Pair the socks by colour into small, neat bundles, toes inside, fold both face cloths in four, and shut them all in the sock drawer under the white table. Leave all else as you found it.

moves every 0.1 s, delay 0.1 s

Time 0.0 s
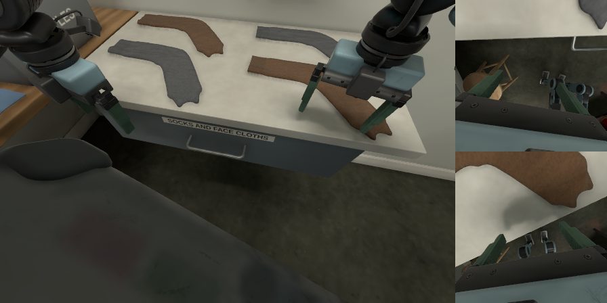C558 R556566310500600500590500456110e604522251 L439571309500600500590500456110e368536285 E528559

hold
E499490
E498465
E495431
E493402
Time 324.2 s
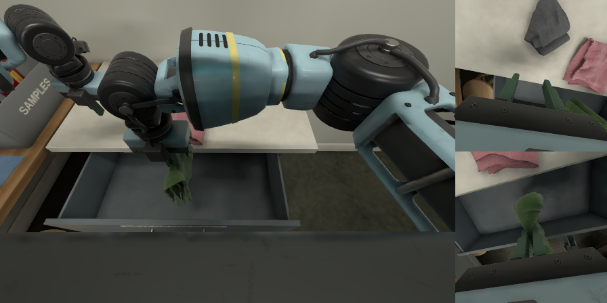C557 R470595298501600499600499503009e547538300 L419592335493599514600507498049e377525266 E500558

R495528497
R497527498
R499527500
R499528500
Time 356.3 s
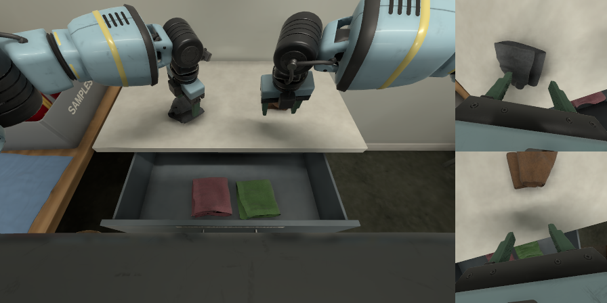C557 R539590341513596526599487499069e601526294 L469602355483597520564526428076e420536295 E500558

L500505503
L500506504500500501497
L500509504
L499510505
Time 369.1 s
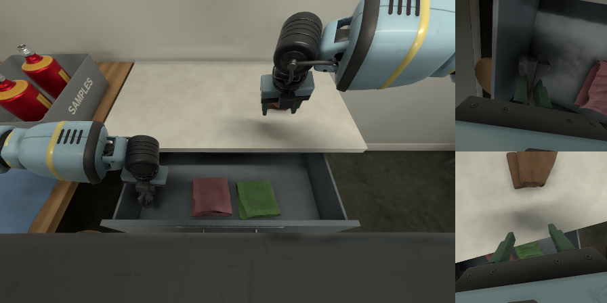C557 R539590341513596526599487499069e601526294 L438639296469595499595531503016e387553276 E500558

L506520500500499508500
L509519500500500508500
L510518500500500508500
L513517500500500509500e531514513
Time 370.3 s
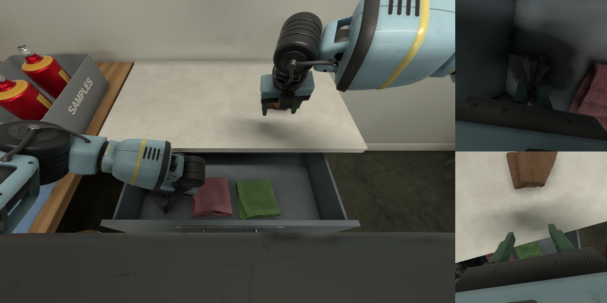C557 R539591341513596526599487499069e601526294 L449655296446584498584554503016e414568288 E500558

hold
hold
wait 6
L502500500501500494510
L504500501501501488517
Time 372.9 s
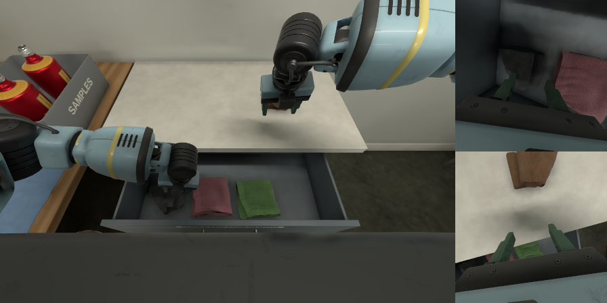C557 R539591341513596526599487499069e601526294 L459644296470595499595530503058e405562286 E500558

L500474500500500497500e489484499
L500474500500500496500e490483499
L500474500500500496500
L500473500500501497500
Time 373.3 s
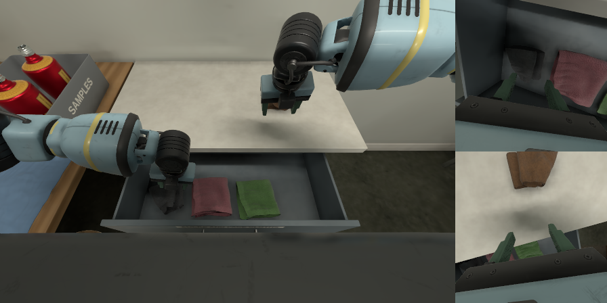C557 R539591341513596526599487499069e601526294 L459632296475597499597525503058e401555286 E500558

L500473500500501497500
L500473500500500497500
L500475500500500497500
L500479500500500497500
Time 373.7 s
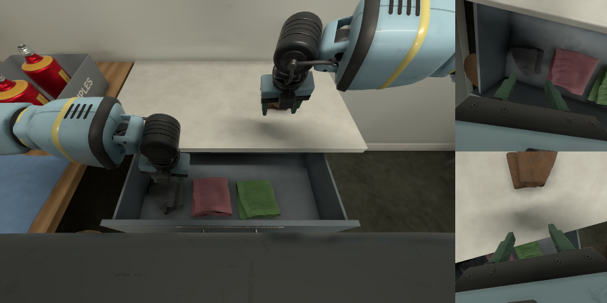C557 R539590341513596526599487499069e601526294 L459620296480598500598520503058e396549284 E500558

L500485499
L500490500500500499500
L500495500
hold
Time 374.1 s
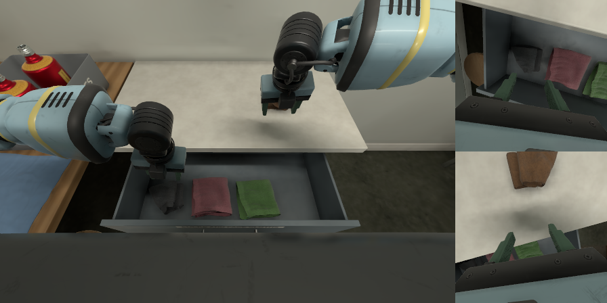C557 R539590341513596526599487499069e601526294 L459614296483598500598517503058e394546283 E500558

hold
R500501504
R500502508500500499500
R500504513500500498500
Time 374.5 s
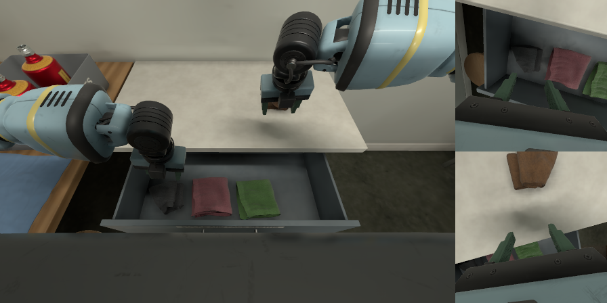C557 R539591342513596526599487499069e600526295 L459614296482598500598518503058e394546283 E500558

R499505518501501498500
R499507523501501498500
R500508526501500497500
R500508528501500497500
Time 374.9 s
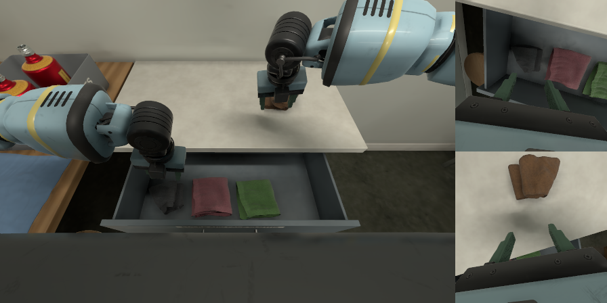C557 R539593351516595526599484498069e595528297 L459614296482598500598518503058e394546283 E500558

R499507528501501497503
R499507528501501497500
R499508528501501497500
R500508527502501497500
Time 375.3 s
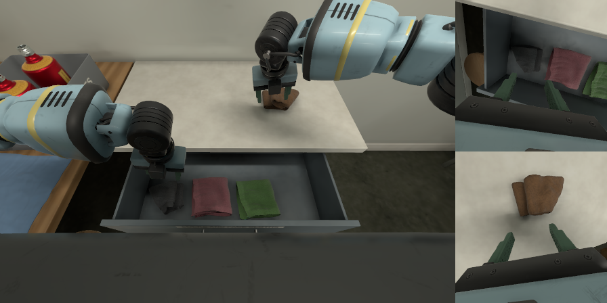C557 R538596363521594527598479497072e586531300 L459614296482598500598518503058e394546283 E500558

R500508527502500497500
R500507524501500497500
R499505521501500498500
R499504515501500498500
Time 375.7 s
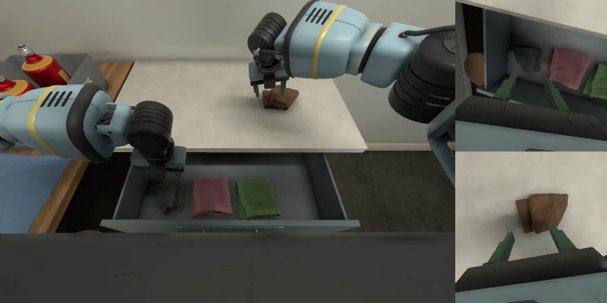C557 R538599374525593528597475495072e576535302 L459614296482598500598518503058e394546283 E500558

R500503510
hold
hold
R500500500
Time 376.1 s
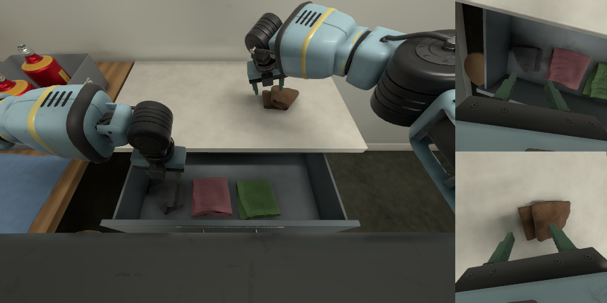C557 R538601378527592529596474495072e570537302 L459614296482598500598518503058e394546283 E500558

hold
hold
R500502501
R501503501500501500500
R502505501
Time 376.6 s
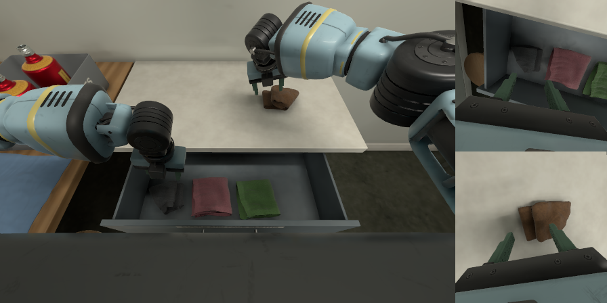C557 R538601378527592529596474495072e570538302 L459614296482598500598518503058e394546283 E500558

R503507502
R504510503
R504510503500500500497
R504511503
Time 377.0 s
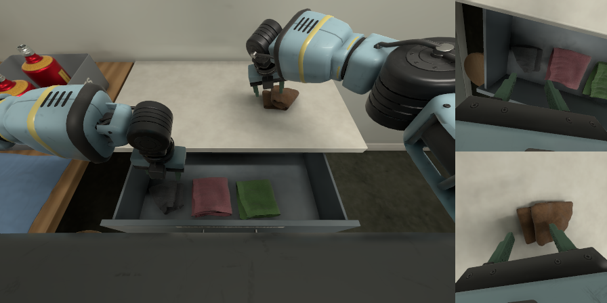C557 R539604379527592529596474494072e569540302 L459614296482598500598518503058e394546283 E500558

R503511503
R503511503
R503510503
R503510502
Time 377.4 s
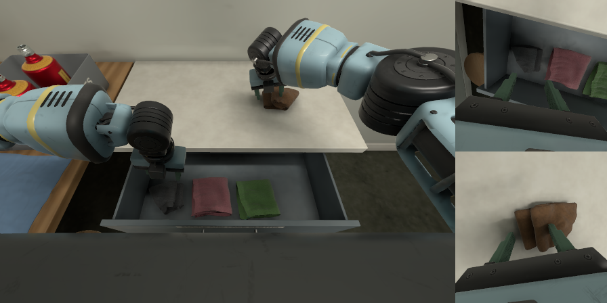C557 R541609380527592529596474494069e568543302 L459614296482598500598518503058e394546283 E500558

R502509502
R501506502
R501504501
R501503501
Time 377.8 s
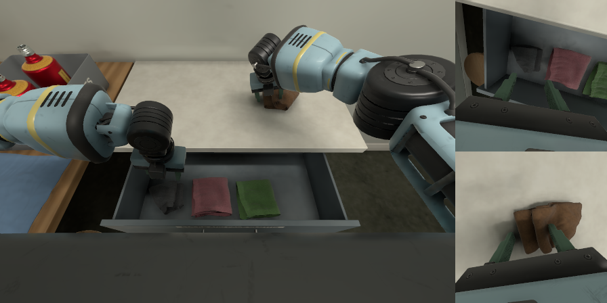C557 R542612381527592529596474494069e567545302 L459614296482598500598518503058e394546283 E500558

hold
hold
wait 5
R501503501500500500492
R503503501500501499500
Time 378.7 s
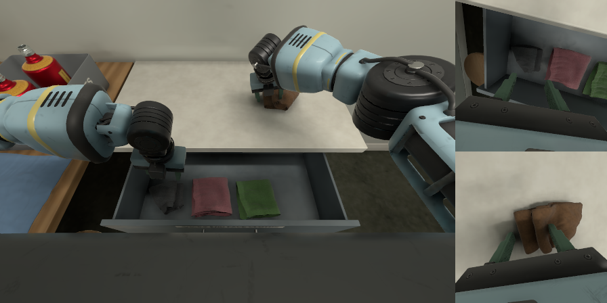C557 R542612381527592529596474495069e567545302 L459614296482598500598518503058e394546283 E500558

R504503500500501498492
R505503500501501497500
R504502500500501497490
R506503500500501497490
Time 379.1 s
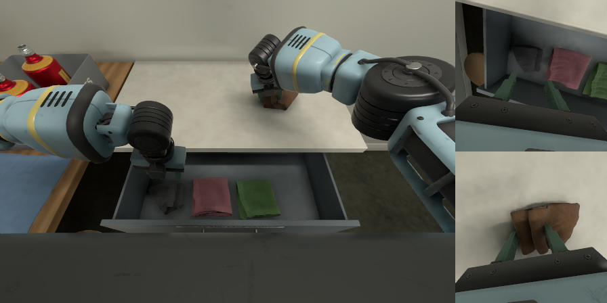C557 R543612381529591529596472493054e567545302 L459614296482598500598518503058e394546283 E500558

R504503500500500497492
R505502500500501496500
R504503500500501496490
R505503500500502495500
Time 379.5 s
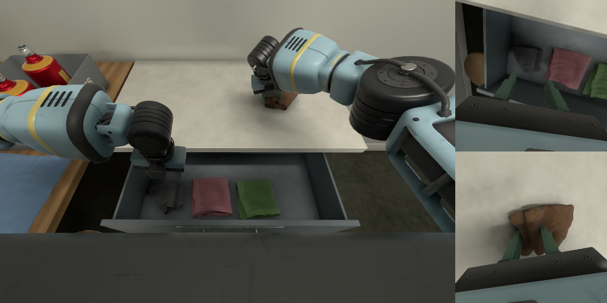C557 R545612381534589529594466492037e565546302 L459614296482598500598518503058e394546283 E500558

R504504500499502495492
R504503500499502493500
R504504500500502493490
R503503500500501496490
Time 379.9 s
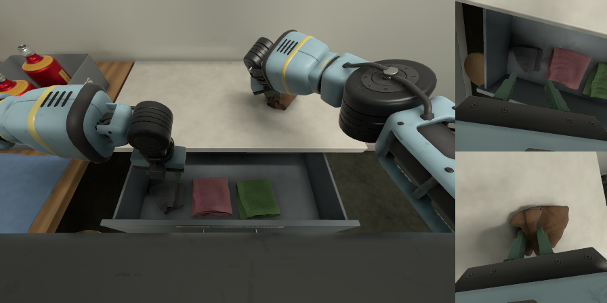C557 R547612382543586527590458490024e560547302 L459614296482598500598518503058e394546283 E500558

R502504499500501499490
hold
R501504500500500500491
R501504500499500500491
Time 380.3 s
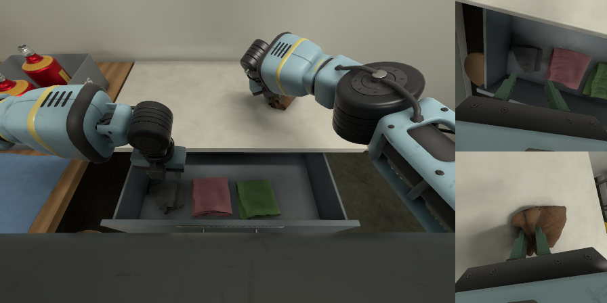C557 R547612382546584528589455488018e558547301 L459614296482598500598518503058e394546283 E500558

R501504500499500500491
hold
hold
R501503499
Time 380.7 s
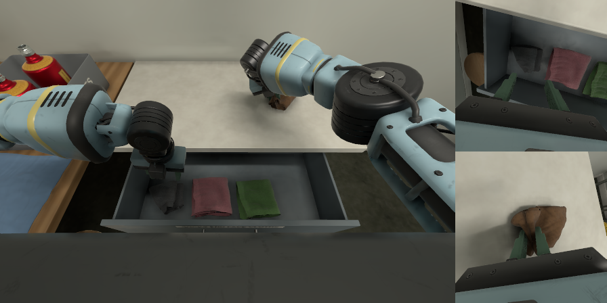C557 R547612382546584527589455489018e558548301 L459614296482598500598518503058e394546283 E500558

hold
R501504500
R501504500
hold
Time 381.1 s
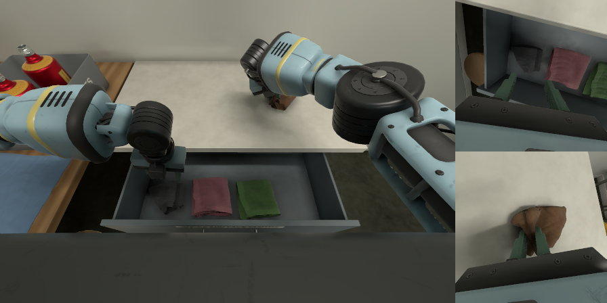C557 R547612382546584527589455489018e558547301 L459614296482598500598518503058e394546283 E500558

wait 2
R501499499
R502494499
R503487499
R503479497
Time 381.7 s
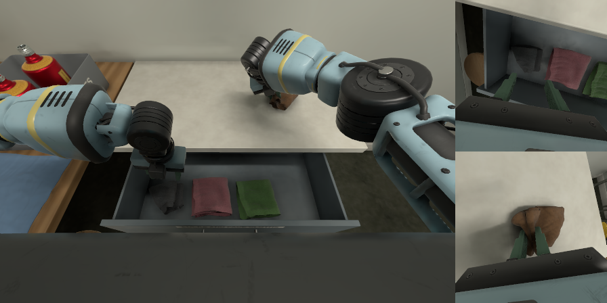C557 R547610381546585527589455489017e559546301 L459614296482598500598518503058e394546283 E500558

R504472493499500501500
R505468488498499503500
R507469483498499504500
R507473478498499504500
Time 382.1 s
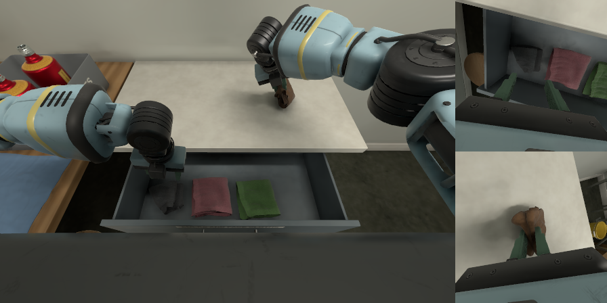C557 R549598377543586527590458490017e568537302 L459614296482598500598517503058e394546283 E500558

R507482476498499504500
R506490475497500504500
R506496473497500503500
R507498471497500502500
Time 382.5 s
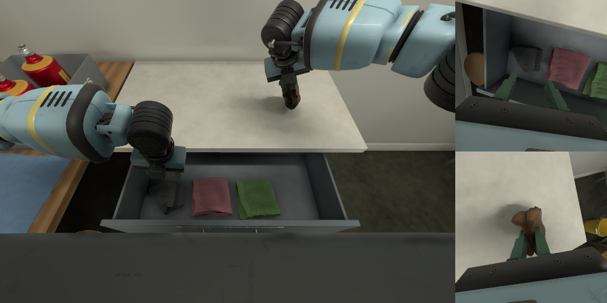C557 R552591367537590524593463493017e583529300 L459614296482598500598517503058e394546283 E500558

R508498468497500501500
R507498466497500501500
R507498465498500502500
R507498464497500502500
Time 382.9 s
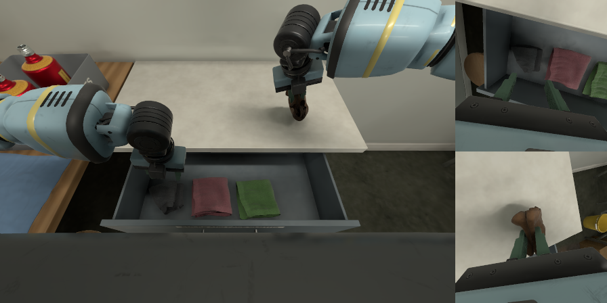C557 R556590353535591521593465494017e595527297 L459614296483598500598517503058e394546283 E500558

R507499463497499502500
R507499463497499502500
R508499463497500502500e521495487
R507499464497500502500e519494487
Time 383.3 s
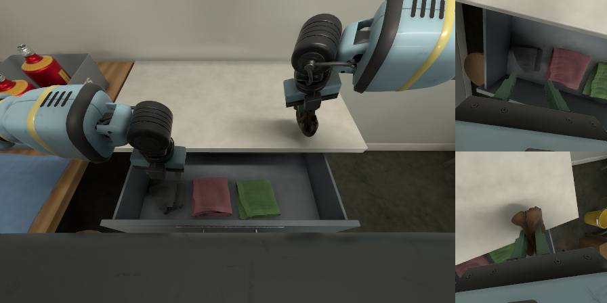C557 R559590337532593518595468496017e607525291 L459614296482598500598517503058e394546283 E500558

R507500465497500502500
R506501466497500502500
R506499469498500502500
R506499472498500502500
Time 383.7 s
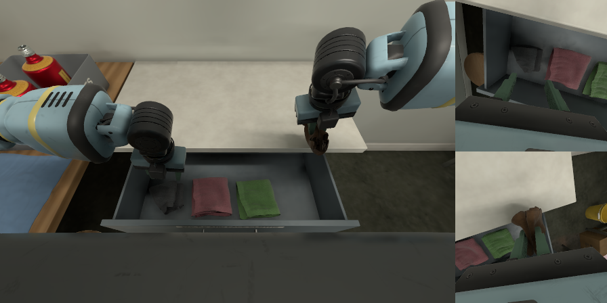C557 R562590321529594515596471498017e615524286 L459615296482598500598518503058e394546283 E500558

R505501475497500502500
R505504477497499502500
R504511479
R504519481498500502500
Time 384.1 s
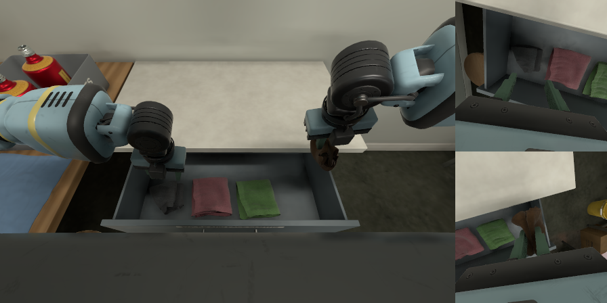C557 R565591311527596512596473499017e622525281 L459615296483598500598517503058e394546283 E500558

R504528483498500502500
R504533484498500502500e507513496
R503532486499500502500 Le501497501
R502528490499500502500
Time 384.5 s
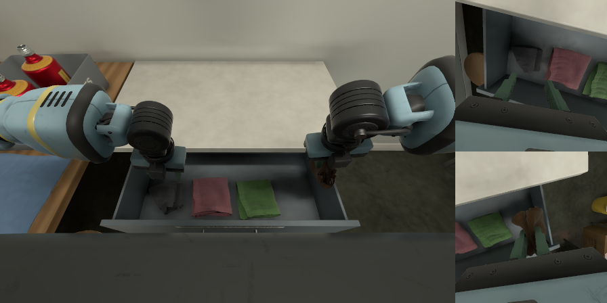C557 R567603303524597509597475500017e625530279 L459614296482598500598518503058e394546283 E500558

R501520493
R501514495
R500506498500499501500
R500502500
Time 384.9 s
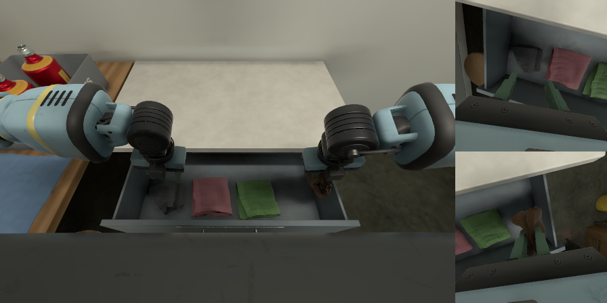C557 R567611300523597509597477500017e626535279 L459614296482598500598518503058e394545283 E500558

hold
R500500500
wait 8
R502502500
R504505500500500499500
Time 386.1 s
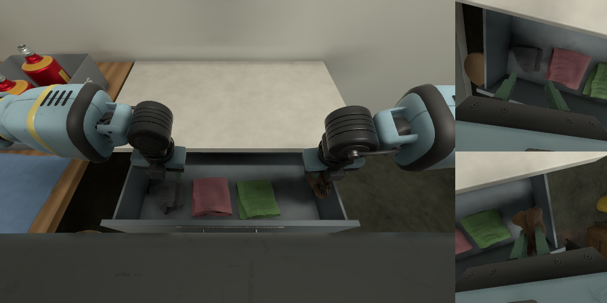C557 R567611301522597509597477501017e626535278 L459614296482598500598518503058e394545283 E500558

R506510500
R507513500500500499500
R508516500500500499500
R508518500500500499500
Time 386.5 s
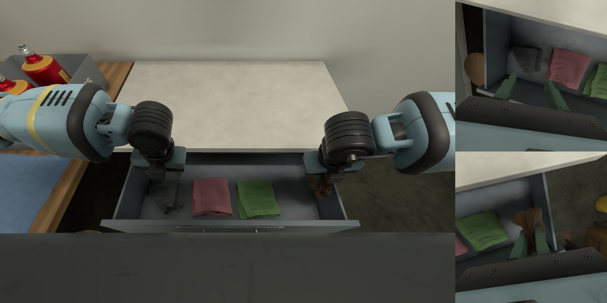C557 R570615301524597509597476501017e627537278 L459614296482598500598518503058e394545283 E500558

R507519500500500498500
R506519501501500498500
R504519500
R504519500500500499500
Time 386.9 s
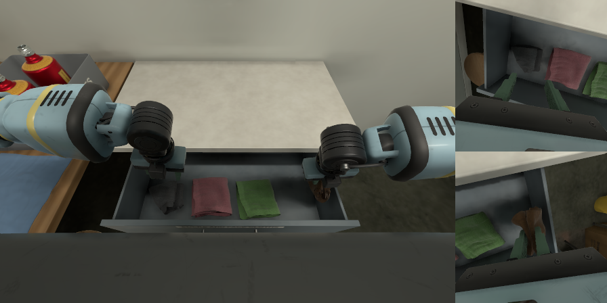C557 R573623301526596509596474500017e627541278 L459614296482598500598518503058e394545283 E500558

R503520500500500498500
R501520500500500498500
R499519499500500496500
R498519500500500495500e484510513
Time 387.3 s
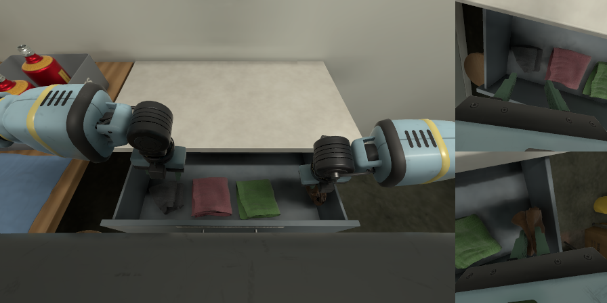C557 R574632301529595509596471500017e625546279 L459614296482598500598518503058e394545283 E500558

R496520500500500494500e481511515
R494520500500501493500e479513516
R493519500500501493500
R492518500500500493500
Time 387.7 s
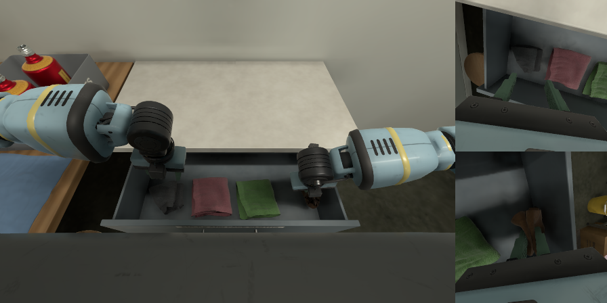C557 R573641301537592509593463499017e617551285 L459614296482598500598518503058e394545283 E500558

R490517500500500493500
R488516499500500493500
R486514499500501493500
R485513499500501494500
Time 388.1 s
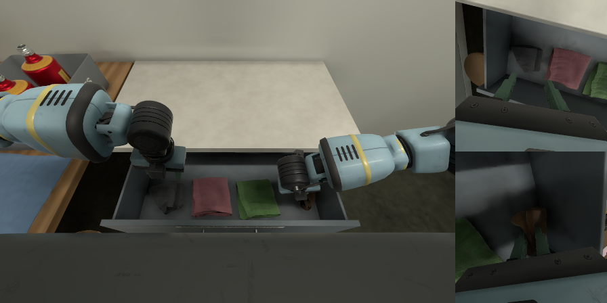C557 R568648301546588509589454499017e607558290 L459614296482598500598518503058e394545283 E500558

R486511500500500495500
R488509501502500495500
R490506499
R493503499501500498500
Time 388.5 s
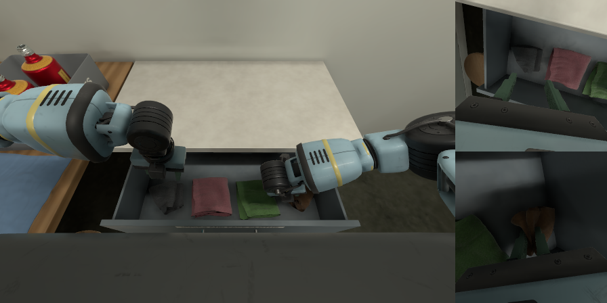C557 R562653301553585508585447498017e597563293 L459614296482598500598518503058e394545283 E500558

hold
R499500500502500498500
hold
hold
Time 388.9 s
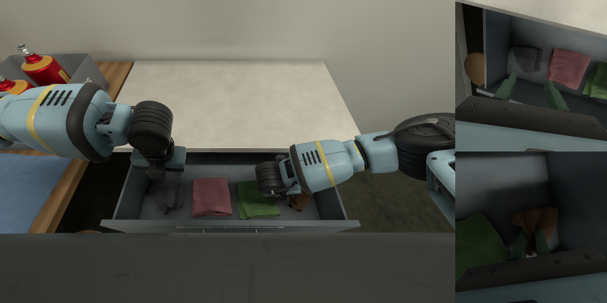C557 R561654301554584508584446498017e594564294 L459614296482598500598518503058e394545283 E500558

hold
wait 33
R498500500500499504510
R496500500498499508514
R496499501497499509500
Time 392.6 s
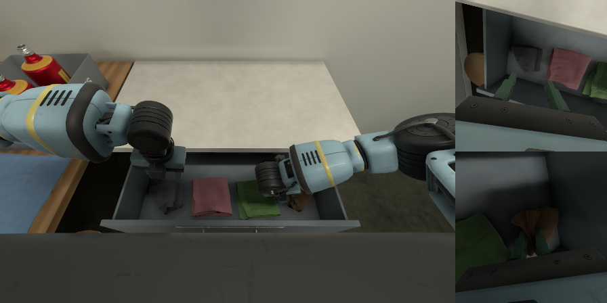C557 R560654301552585508585448498020e595564293 L459614296482598500598518503058e394545283 E500558

R495499502497499508507
R495499502498500506500
R495499501498500505507
R495499500498500504500
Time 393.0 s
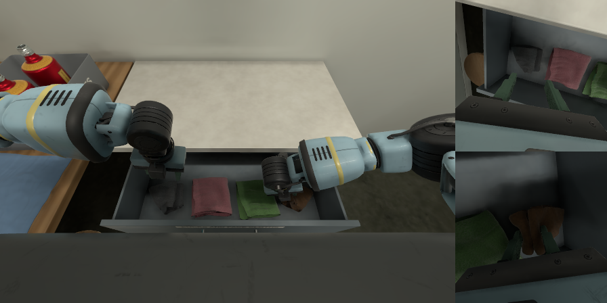C557 R558654301542591505591458501038e599563292 L459614296482598500598518503058e394545283 E500558

R495499500499500504507
R496499500500500503500
R496499500500500503500
R495497500
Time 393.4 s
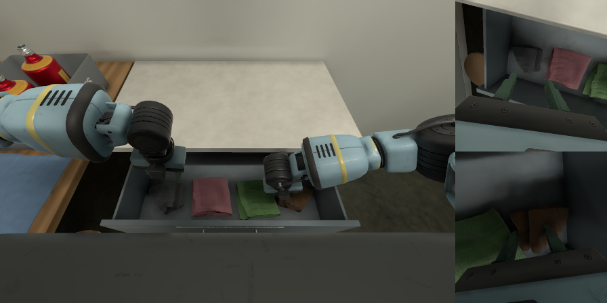C557 R556653301536593503593463502052e601562292 L459614296482598500598518503058e394545283 E500558

R495493500
R493488501
R491484501
R493479500
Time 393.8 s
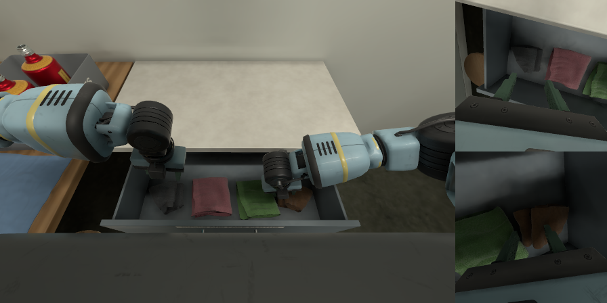C557 R554650301535594503594465502052e601561292 L459614296482598500598518503058e394545283 E500558

R496476499500500501500
R498474500500500503500
R500474500499500504500
R501473500499500504500
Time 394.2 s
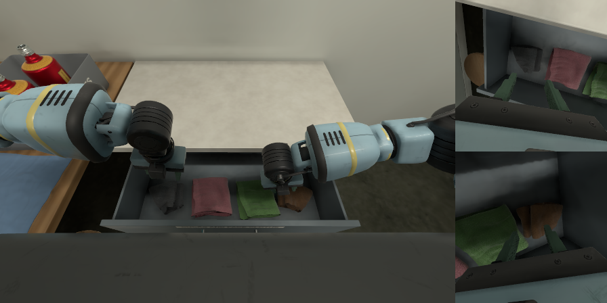C557 R551640301533594503594467502052e602556293 L459614296482598500598518503058e394545283 E500558

R501473500500500504500
R501473500500500504500e514482495
R502473500499500504500e512481495
R502472501499500504500
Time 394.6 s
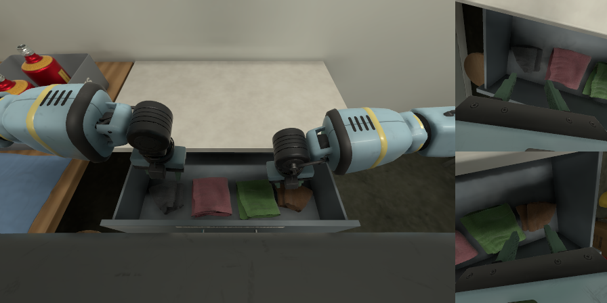C557 R552629301527596502596473502052e608549291 L459614296482598500598518503058e394545283 E500558

R502473501500500504500
R503475500500499504500
R503479500500500503500
R502484500499500502500
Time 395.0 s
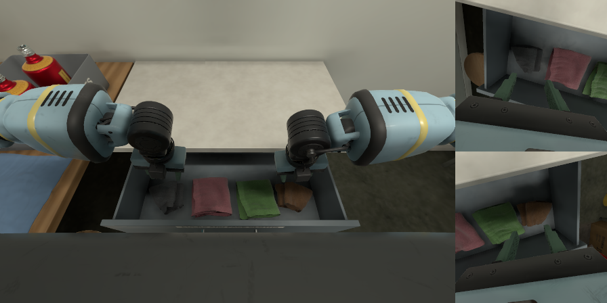C557 R553617301520598502598479503052e614542288 L459615296482598500598518503058e394545283 E500558

R501489500499500502500
R501495500500500501500
hold
hold
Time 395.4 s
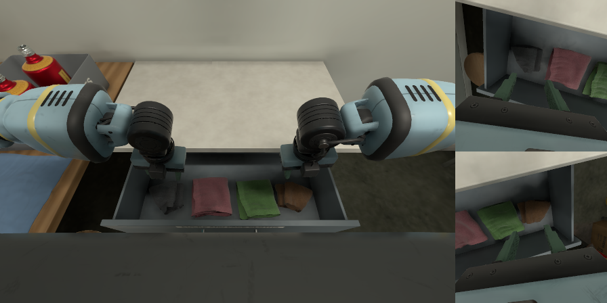C557 R553612301518598501598482503052e617540286 L459615296482598500598518503058e394545283 E500558

R501499500 L503499498500500500497
R502498499500500500505 L507498495500500499500
R504496499500500501500 L512497491501500499494
R505495499500500501508 L516497488501500498490
